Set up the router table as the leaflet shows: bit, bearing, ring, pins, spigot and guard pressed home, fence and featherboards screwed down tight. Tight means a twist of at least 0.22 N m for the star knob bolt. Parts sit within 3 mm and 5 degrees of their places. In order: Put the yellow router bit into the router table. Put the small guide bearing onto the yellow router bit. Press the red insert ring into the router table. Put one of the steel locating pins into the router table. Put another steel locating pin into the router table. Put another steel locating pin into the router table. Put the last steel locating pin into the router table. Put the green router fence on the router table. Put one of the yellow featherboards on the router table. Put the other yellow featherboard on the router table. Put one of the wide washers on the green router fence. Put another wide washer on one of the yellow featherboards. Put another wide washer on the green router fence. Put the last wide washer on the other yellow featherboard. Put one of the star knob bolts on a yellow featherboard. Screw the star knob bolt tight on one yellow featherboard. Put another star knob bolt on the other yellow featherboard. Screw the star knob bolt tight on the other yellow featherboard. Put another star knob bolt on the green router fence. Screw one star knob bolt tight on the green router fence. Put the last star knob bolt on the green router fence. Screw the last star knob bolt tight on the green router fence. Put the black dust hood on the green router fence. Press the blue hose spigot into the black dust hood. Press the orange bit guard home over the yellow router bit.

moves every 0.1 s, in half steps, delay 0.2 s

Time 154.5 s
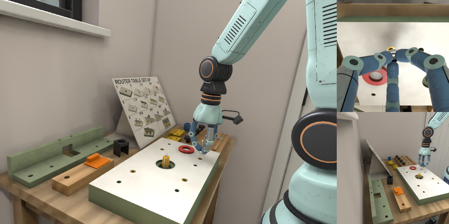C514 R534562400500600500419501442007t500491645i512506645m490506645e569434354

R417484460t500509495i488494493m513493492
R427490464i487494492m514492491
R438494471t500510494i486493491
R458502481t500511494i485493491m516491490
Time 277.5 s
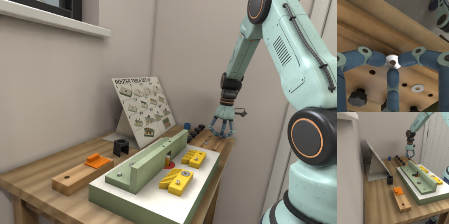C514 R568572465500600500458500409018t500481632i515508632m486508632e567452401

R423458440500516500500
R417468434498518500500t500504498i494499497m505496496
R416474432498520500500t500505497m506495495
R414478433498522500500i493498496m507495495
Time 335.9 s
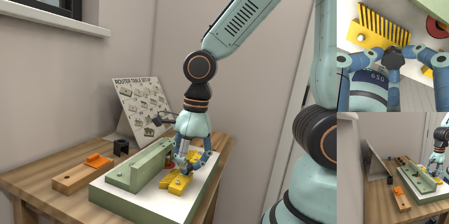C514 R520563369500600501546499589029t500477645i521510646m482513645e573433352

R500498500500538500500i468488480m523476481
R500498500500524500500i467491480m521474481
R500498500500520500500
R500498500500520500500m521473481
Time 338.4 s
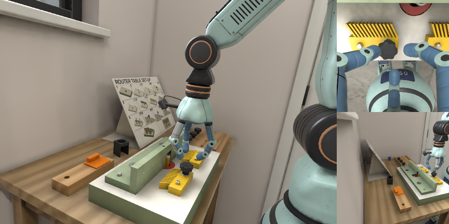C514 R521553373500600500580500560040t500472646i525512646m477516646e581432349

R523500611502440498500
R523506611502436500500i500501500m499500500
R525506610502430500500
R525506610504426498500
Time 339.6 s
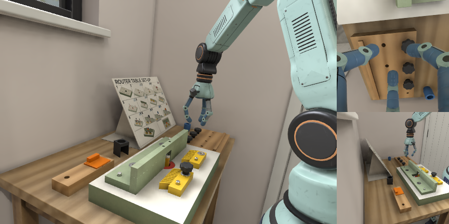C514 R536550442499600499444500583045t500469647i526515647m473515647e561440374

R525518608502438500500
R522526603504446500500
R519542587504456500500
R513552563502468500500
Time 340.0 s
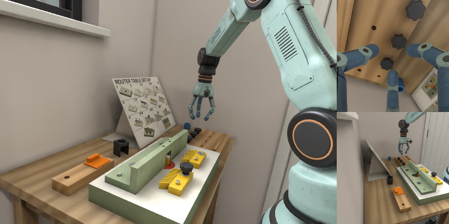C514 R541552465500600499411500545045t500469647i526515647m473515647e559448392

R507546534502484500500
R503534512
R502518502
hold
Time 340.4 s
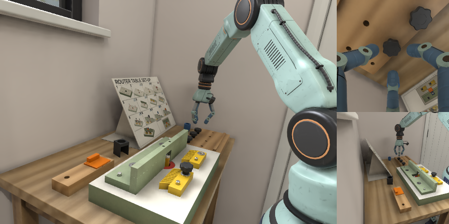C514 R544561479500600499403500523045t500469647i526515647m473515647e559457405

hold
R498518502
R498538502
R500540500
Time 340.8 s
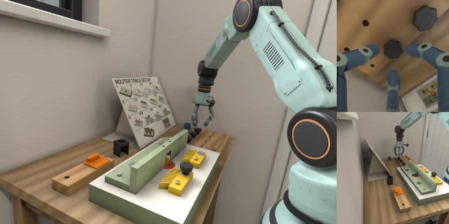C514 R544564480500600500403500523045t500469647i526515647m473515647e559458405

R500532500
R500518500
hold
hold
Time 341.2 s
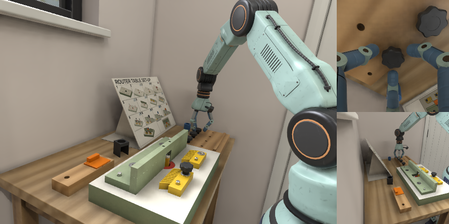C514 R544571480500600500403500523045t500469647i526515647m473515647e558461408

hold
Rt500505500i495497500m504497500
hold
Rt500505500m504497500
Rt500505500i495497500m505498500
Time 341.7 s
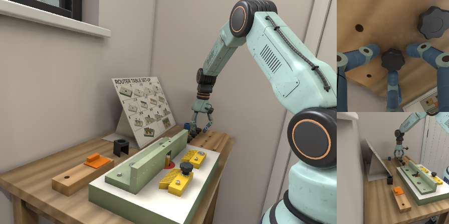C514 R544572480500600500403500523041t500472647i525514647m475514647e558461409

Rt500505500i495497500m505498500
Rt500503500i495497500m502499500
Rt500504498i494497497m506496497
Rt500509496i488493494m512493494
Rt500514494i483490491m518490491
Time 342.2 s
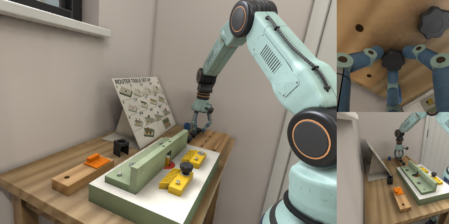C514 R544572480500600500403500523033t500476647i521512648m478512647e558461409

Rm517491492
R500490500
R500474500
R500456496500498500500
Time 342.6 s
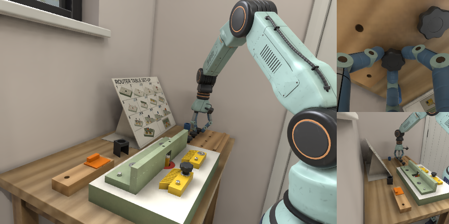C514 R544572480500600500403500523030t500477646i520511647m479511646e558461409

R499444490500496500500
R497440468500482500500
R493442436500460498500
R489452413500438498500
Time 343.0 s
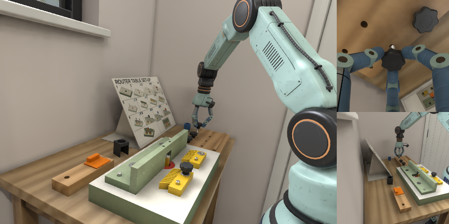C514 R544563479500600500402499521030t500477646i520511647m479512646e559457405

R488466401500424500500
R488476397498416500500
R490482400498412498500
R490484402498408498500
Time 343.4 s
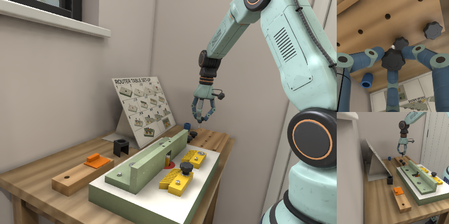C514 R542553461500600501402500478030t500478646i520511647m479512646e560446388

R488484403498408500500
R488484401498406500500
R488484401500408500500
R488486401500412500500
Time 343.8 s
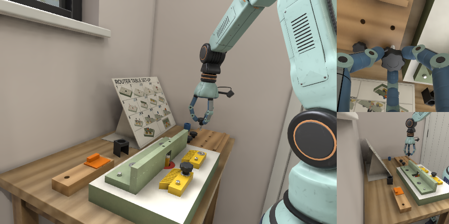C514 R539549440500600501439500421030t500478646i520511647m479512646e563438371

R490488396498416500500
R490494400498426498500i483492491
R491504410498442500500
R493516432498462500500
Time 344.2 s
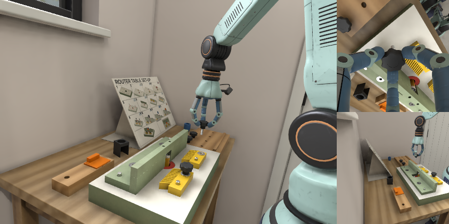C514 R537546417500600501502501400030t500478646i520511647m479512646e570434353

R495524464498482500500
R497522488498494500500
hold
hold
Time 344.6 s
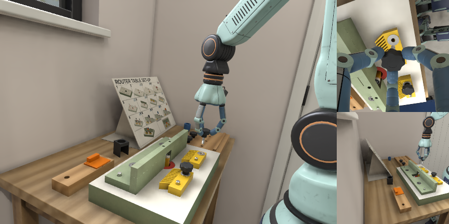C514 R535549403500600501533501406030t500478646i519512646m479511646e576433347

hold
R500516502
R500528502
R500526502
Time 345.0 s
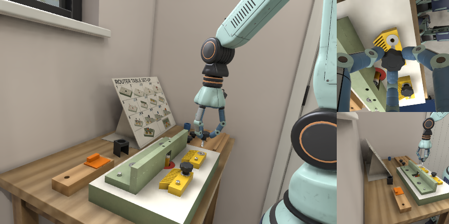C514 R535550402500600500533500406030t500478646i519512646m479511646e575433348

R500520502
R500514500
R500510500
R500506500
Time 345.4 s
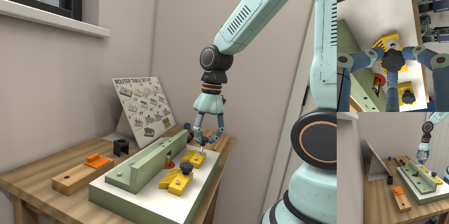C514 R535556403500600500533500406030t500478646i519512646m479511646e572433351

R500504500
R500504500i484491492m517492492
R498504498
hold
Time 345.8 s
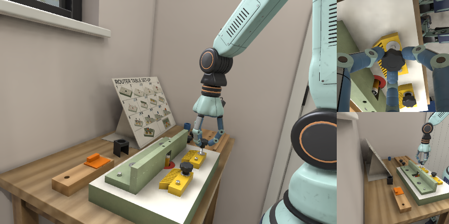C514 R535557403500600500533500406030t500478646i519512646m479511646e571434352

R500500500
hold
hold
R500506500
R500514500t500513494i483490491m518491491
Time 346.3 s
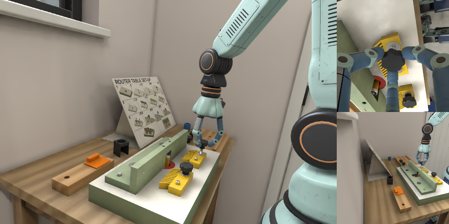C514 R535558403500600500533500406030t500478646i519511646m479512646e571434353

R500516500
R500514500
R500510500
R500506500500508500500
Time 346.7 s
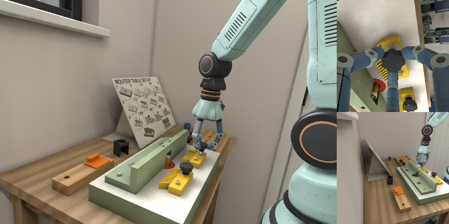C514 R535561403500600500533500406030t500478646i520511646m479512646e569434354

R500504500500546500500
R500504500500586500500
R500504500500606500500
R500504500500612500500
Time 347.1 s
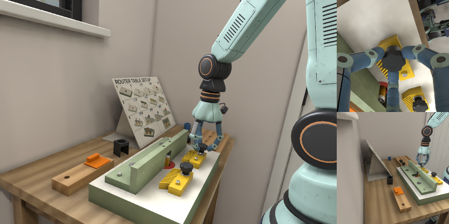C514 R535562403500600500510500401030t500478646i520511646m480512646e569434355

R500502500498610500500i481492491m516489492
R500502500498610500500
R500504500500612500500
R500504500500612500500
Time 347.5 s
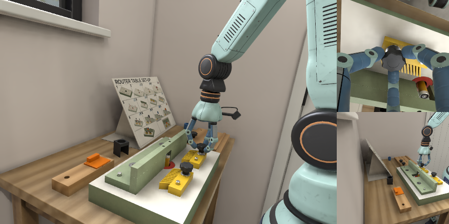C514 R535562403500600500434500425030t500478646i521511646m480512646e569434355

R500502500500610500500
R500504500500612500500
R500504500498610500500
R500502502498612500500
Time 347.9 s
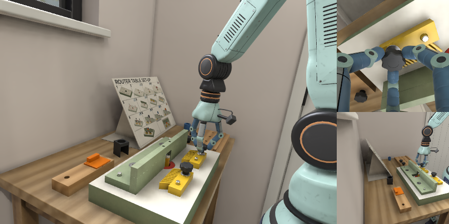C514 R535562402500600500400500499030t500478646i520511646m480512646e569434355

R500504502500610500500
R500504500500610500500
R500502502500610500500
R500504502500610500500
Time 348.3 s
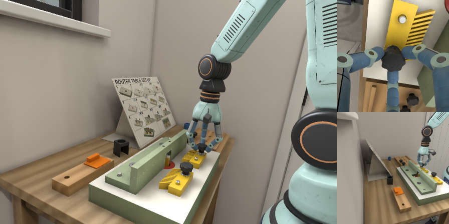C514 R535562402500600500432500573030t500478646i520511646m480512646e568434355

R500504500500610500500i481493491m516490492
R502502502500612500500
R502502502500610500500
R502504500500612502500
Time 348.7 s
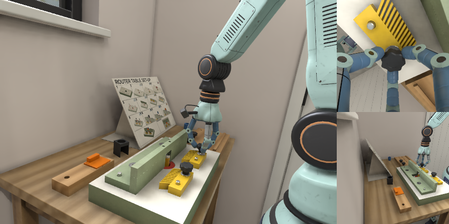C514 R535562402500600500508500600030t500477646i520511646m480511646e568434355

R502504500500612502500
R502502500498612500500
R502504500498610500500
R502504500500610500500
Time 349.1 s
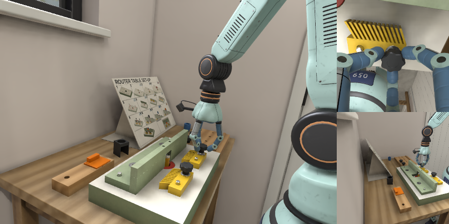C514 R535562403500600500580500560030t500477646i520511646m480511646e569434355

R502502500500612500500
R500504500498612500500
R500504500498612500500
R502502500500604498500
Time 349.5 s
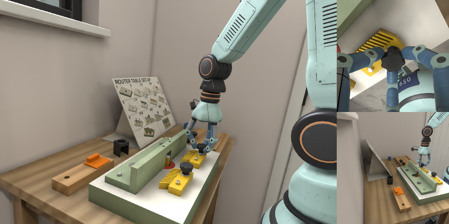C514 R535562403499600500598501482030t500477646i520511646m479511646e569434355

R500502500500564498500
R500504500500522500500
hold
hold
